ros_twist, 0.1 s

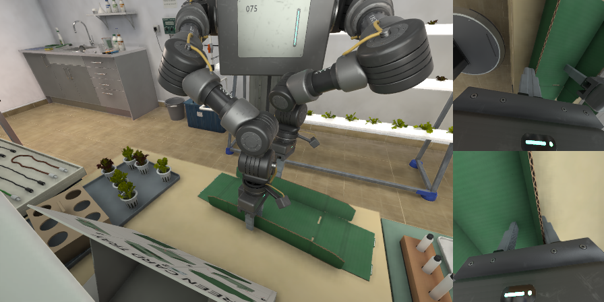R 510 0 18, 0 1 -100, 93 -37 0, 46. L 355 60 64, 24 -9 -97, 90 -35 26, 0. Base. Camera 926 27 533, -81 -20 -55, -21 98 -4

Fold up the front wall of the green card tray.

right_twist: {linear: {x: 0.071, y: -0.045, z: 0.027}, angular: {x: 0.00, y: 0.00, z: 0.00}}
right_gripper: {position: 0.050}
left_twist: {linear: {x: -0.071, y: 0.048, z: 0.044}, angular: {x: 0.20, y: 0.44, z: 0.04}}
left_gripper: {position: 0.030}
cmd_vel: {linear: {x: 0.000, y: 0.000}, angular: {z: 0.00}}
